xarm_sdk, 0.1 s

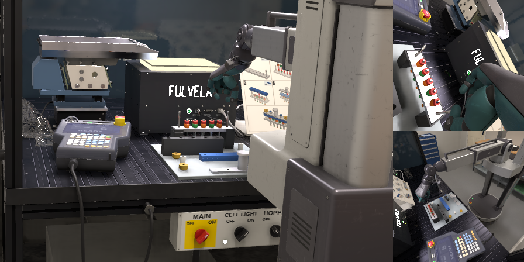R 856 10 146, 10 -18 -98, 87 50 -1, 9, tips 18 28 104, 18 68 105, 7 36 86, -9 31 78, -18 32 70. Base. Camera -930 640 509, 93 -29 -23, -28 -96 6
arm.set_servo_cartesian([856.1, 9.6, 145.5, -179.7, 12.1, 119.9])
arm.set_gripper_position(83)
arm.move_thumb(17.6, 27.8, 103.9)
arm.move_index(17.6, 67.8, 104.9)
arm.move_middle(6.7, 36.0, 86.2)
arm.move_ring(-8.6, 31.3, 78.2)
arm.move_little(-18.4, 32.5, 69.9)
base.move(0.0, 0.0, 0.0)

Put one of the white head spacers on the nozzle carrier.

arm.set_servo_cartesian([849.1, 0.5, 157.5, -180.1, 8.8, 114.8])
arm.set_gripper_position(82)
arm.move_thumb(17.5, 27.8, 104.4)
arm.move_index(17.6, 67.6, 104.8)
arm.move_middle(5.8, 36.3, 85.9)
arm.move_ring(-8.5, 31.0, 78.2)
arm.move_little(-18.2, 32.6, 70.3)
